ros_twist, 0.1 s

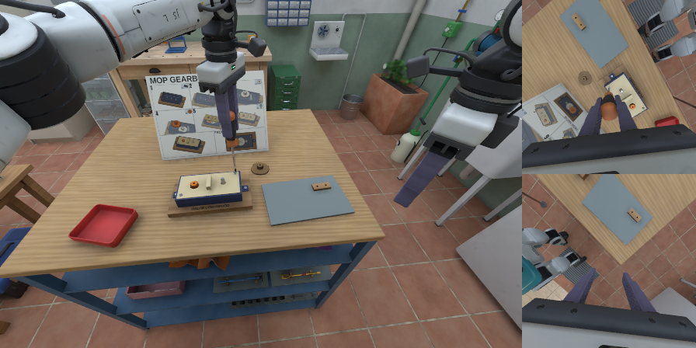R 410 -270 1089, 0 0 -100, 72 -70 0, 64. L 606 99 1087, 0 0 -100, -95 30 0, 29. Camera 152 3 1370, 71 2 -70, 3 -100 0

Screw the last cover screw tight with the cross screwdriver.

right_twist: {linear: {x: 0.000, y: 0.000, z: 0.000}, angular: {x: 0.00, y: 0.00, z: 0.00}}
right_gripper: {position: 0.064}
left_twist: {linear: {x: 0.009, y: 0.003, z: 0.003}, angular: {x: 0.02, y: -0.01, z: 1.88}}
left_gripper: {position: 0.000}
